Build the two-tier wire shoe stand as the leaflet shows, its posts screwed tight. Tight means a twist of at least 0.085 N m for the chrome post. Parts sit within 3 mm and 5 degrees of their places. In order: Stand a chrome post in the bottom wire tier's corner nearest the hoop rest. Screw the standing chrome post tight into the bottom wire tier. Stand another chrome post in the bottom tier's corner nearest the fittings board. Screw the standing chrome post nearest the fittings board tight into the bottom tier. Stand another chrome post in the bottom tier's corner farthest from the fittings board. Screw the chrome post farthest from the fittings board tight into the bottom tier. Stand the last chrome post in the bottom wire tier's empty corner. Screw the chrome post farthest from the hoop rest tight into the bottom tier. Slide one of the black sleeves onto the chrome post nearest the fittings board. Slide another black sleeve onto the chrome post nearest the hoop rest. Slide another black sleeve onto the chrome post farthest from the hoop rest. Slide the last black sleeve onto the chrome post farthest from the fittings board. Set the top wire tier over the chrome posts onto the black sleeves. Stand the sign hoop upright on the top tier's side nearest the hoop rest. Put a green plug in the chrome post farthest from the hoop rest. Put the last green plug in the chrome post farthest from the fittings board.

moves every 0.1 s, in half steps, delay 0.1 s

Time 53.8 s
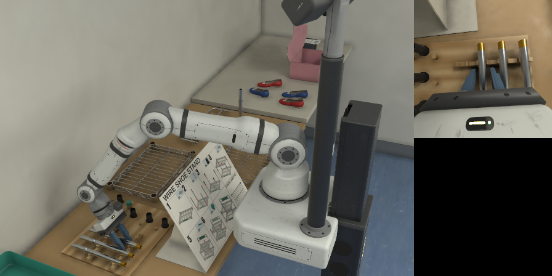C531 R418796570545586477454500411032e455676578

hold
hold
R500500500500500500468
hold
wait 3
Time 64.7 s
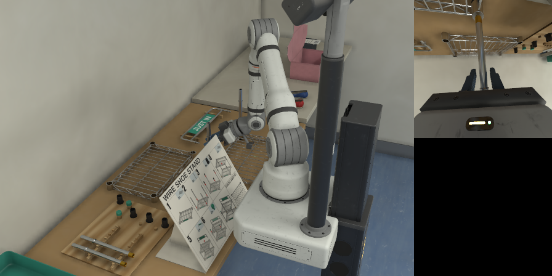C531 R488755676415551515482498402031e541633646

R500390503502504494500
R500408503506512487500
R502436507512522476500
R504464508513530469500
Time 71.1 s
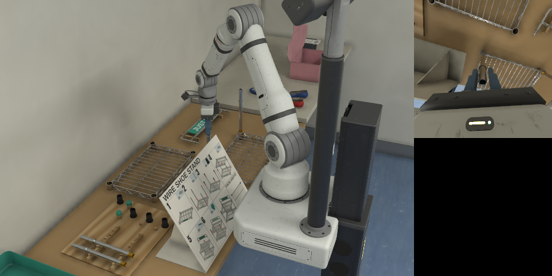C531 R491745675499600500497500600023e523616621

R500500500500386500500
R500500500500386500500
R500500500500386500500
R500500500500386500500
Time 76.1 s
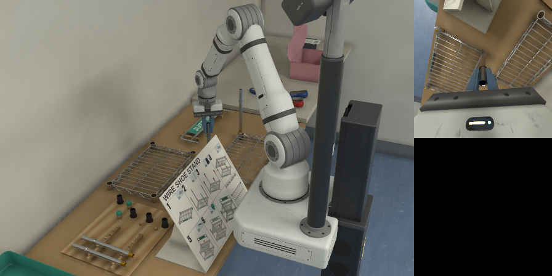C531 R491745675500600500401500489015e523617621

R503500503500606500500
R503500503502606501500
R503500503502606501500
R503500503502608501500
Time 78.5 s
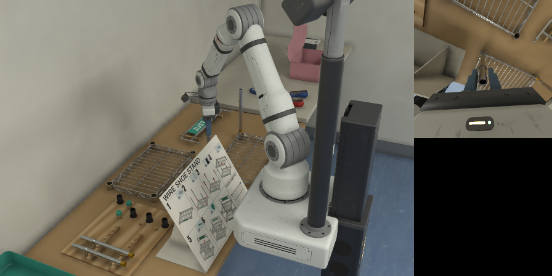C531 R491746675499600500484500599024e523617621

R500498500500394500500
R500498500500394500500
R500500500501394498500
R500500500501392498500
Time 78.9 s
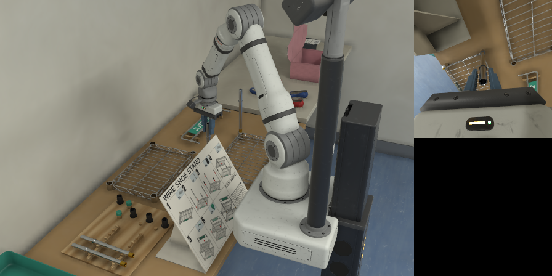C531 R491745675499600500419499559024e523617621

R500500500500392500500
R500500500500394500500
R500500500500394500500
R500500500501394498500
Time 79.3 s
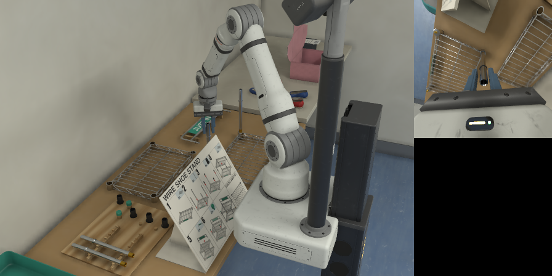C531 R491746675499600500401499485024e523617621

R500500500501394498500
R500500500500392500500
R500498500500392500500
R500500500501394498500
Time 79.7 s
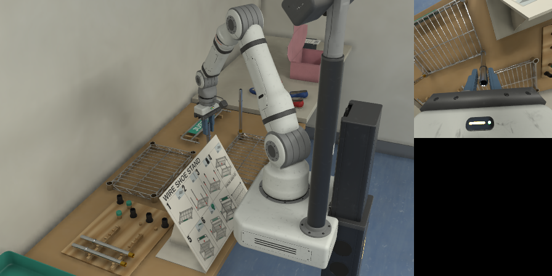C531 R491746675499600500441499419024e523617621

R501500498501394498500
R501500498500394500500
R500498500500394500500
R500498500501392498500
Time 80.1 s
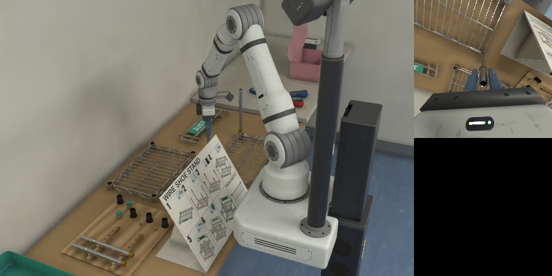C531 R491746675499600500514500401024e523617621

R500500500501392498500
R500500500500394500500
R502500501500394500500
R500500500500394500500
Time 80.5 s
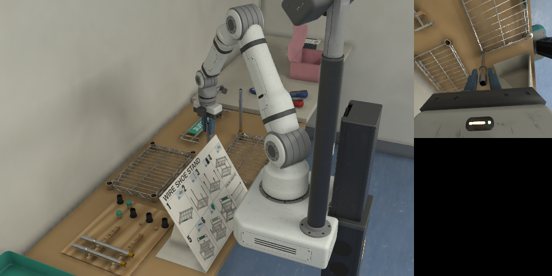C531 R491745675499600500580500440024e523617621

R500500500501394498500
R500500500501392498500
R500500500500400500500
R500500500500436500500
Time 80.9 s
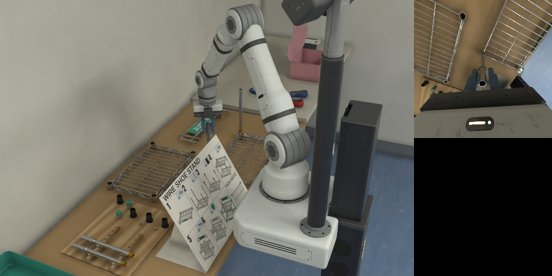C531 R491746675500600500599500514024e523617621

hold
hold
hold
R501498498500504500485
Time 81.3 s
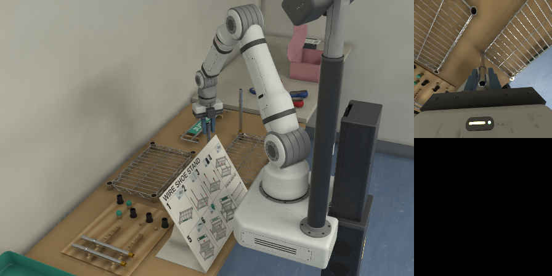C531 R491746675500600500595500532024e523617621

R500498500500514500500
R500500500500548500500
R500500500499584502500
R503500500499602502500
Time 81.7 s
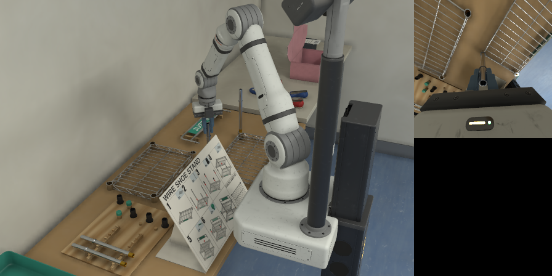C531 R491745675500600500600500509015e523617621

R502500501500606500500
R502500501500608500494
R502500501499608502500
R502500501499606502500
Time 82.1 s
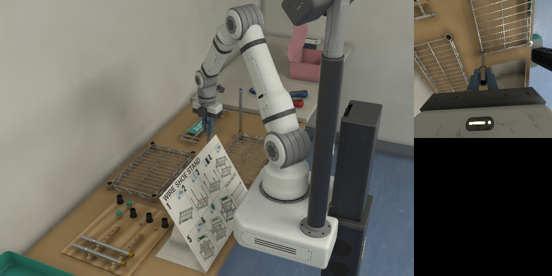C531 R491745675500600500577500436015e523617621

R502500501502606501500
R502500501502608501500
R502500501502608501500
R502502501502606501500
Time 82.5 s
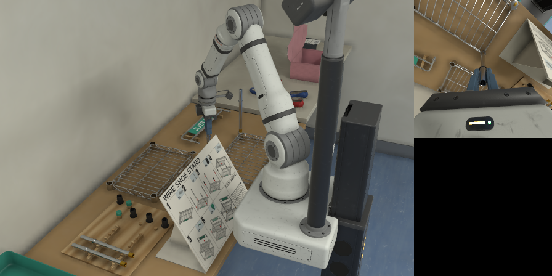C531 R491745675500600500510500400015e523617621

R502502501502606501500
R502502501502606501500
R502502501500606500500
R502502501500608500500
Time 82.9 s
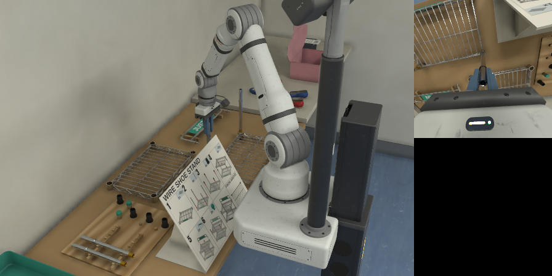C531 R491745675500600500437500422015e523617621

R502502501500608500500
R502502501500606500500
R502502501502606501500
R503502503502606501500
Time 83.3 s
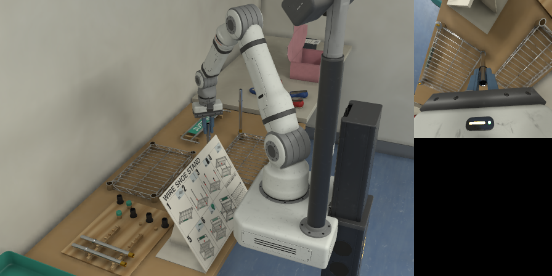C531 R491746675500600500401500489015e523617621

R503502503500606500500
R503502503499606502500
R503502503499608502500
R503502503502608501500
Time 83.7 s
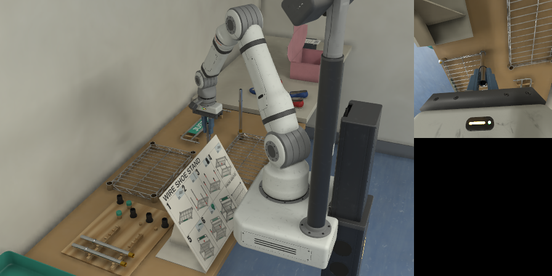C531 R491746675500600500421500562015e523617621

R503502503502606501500
R503502503502606501500
R503502503502606501500
R503502503502606501500
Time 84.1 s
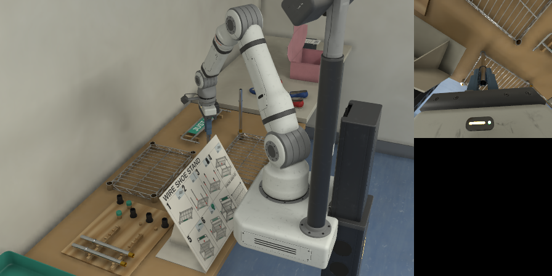C531 R491746675500600500488500599015e523617621

R503502503502608501500
R503502503502608501500
R502502501500600500500
R502502501500564500500
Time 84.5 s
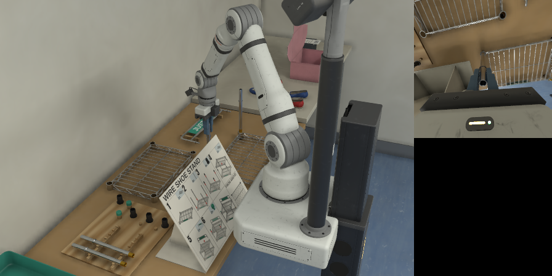C531 R491746675500600500561500579015e523617621

hold
hold
hold
R503502500500496500510
R503502500500486500508
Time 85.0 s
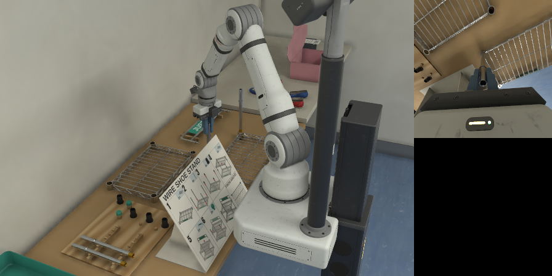C531 R491746675500600500575500566015e523617621

R502502501500450500500
R502500501500412500500
R500498500500392500500
R500498500502390501500
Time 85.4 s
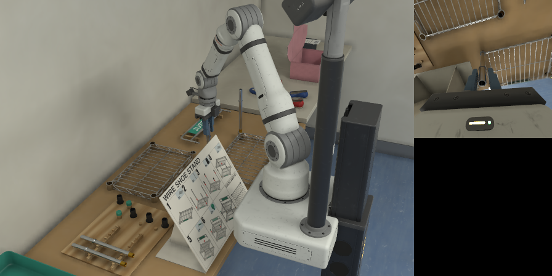C531 R491746675500600500549500587023e523617621

R500500500502390501500
R500500500501390498500
R500500500501390498500
R500500500500390500500
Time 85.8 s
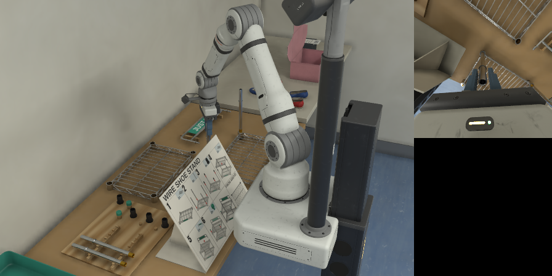C531 R491746675499600500470500596023e523617621

R501500498500390500500
R500500500500390500500
R500500500501390498500
R500500500501390498500
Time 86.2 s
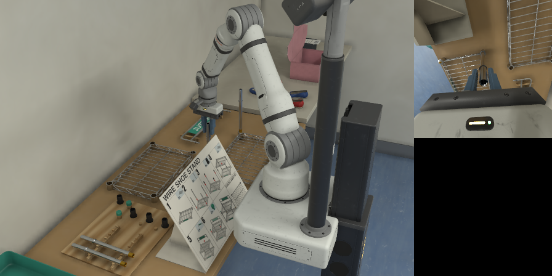C531 R491746675499600500411499545023e523617621

R500498500500390500500
R500498500500390500500
R500500500501390498500
R500500500501390498500
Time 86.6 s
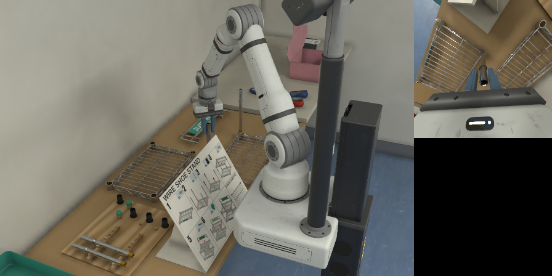C531 R491746675499600500406499467023e523617621

R500500500500392500500
R500500500500392500500
R500500500501390498500
R500500500501390498500
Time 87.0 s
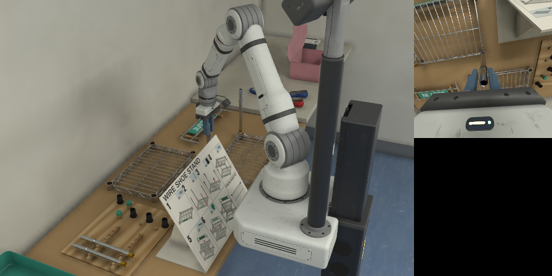C531 R491746675499600500458500409023e523617621

R501500498500390500500
R503500500500390500500
R500498500501390498500
R500498500501390498500
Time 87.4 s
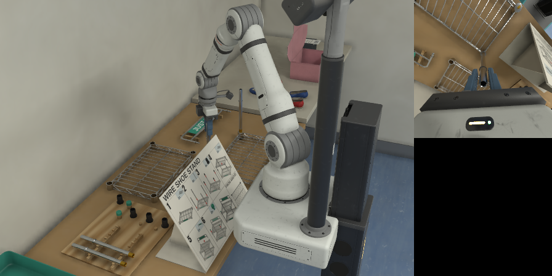C531 R491746675499600500536500407023e523617621

R500500500500390500500
R500500500500398500500
R500500500500434500500
hold
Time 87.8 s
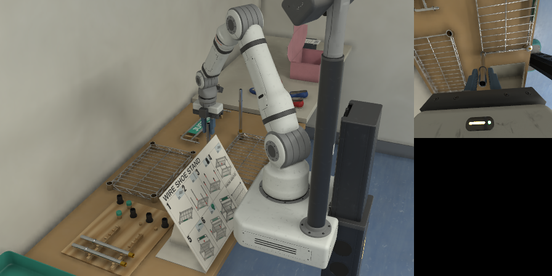C531 R491746675499600500592501460023e523617621

hold
hold
R500500500500504500486
R500500500500514500500
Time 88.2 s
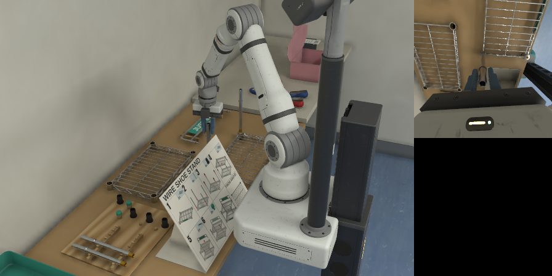C531 R491746675499600500595501470023e523617621

R500500500500548500500
R500500500500586500500
R500500500500606500500
R500500500500610500500
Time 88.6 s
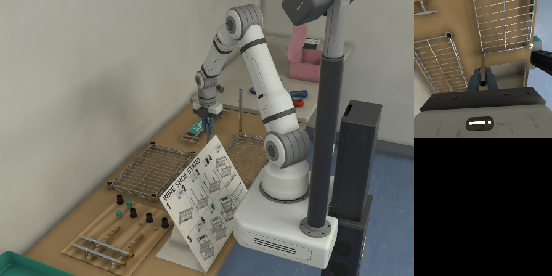C531 R491746675500600500580500440016e523617621

R500500500500610500493
R500500500502608501500
R500500500502608501500
R499500502502610501500
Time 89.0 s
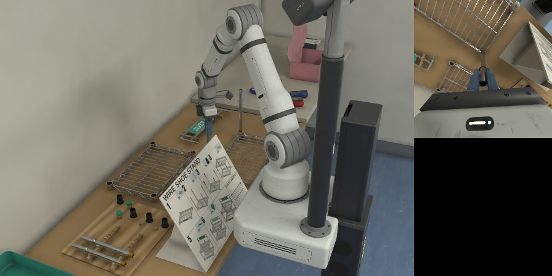C531 R491746675500600500513500401016e523617621

R499500502500610503500
R500500503502610501500
R500500503500610500500
R500500503500608500500
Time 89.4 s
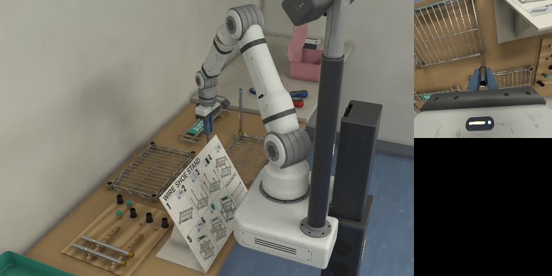C531 R491746675500600500438500422016e523617621

R500500503500608500500
R502500504502610501500
R502500504502610501500
R502500504500610500500
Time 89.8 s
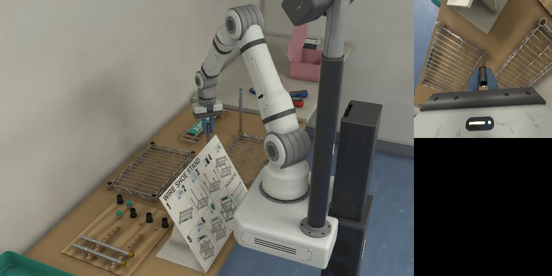C531 R491746675500600500401500490016e523617621

R502500504499610502500
R503500503500610503500
R503500503502608501500
R503500503500604500500
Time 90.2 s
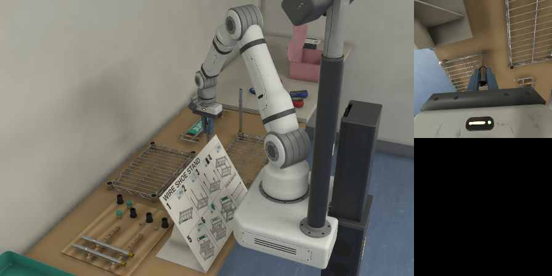C531 R491746675500600500424500564016e522617621

R503500503500586500500
R503500503502560501500
R504500501502532501500
hold
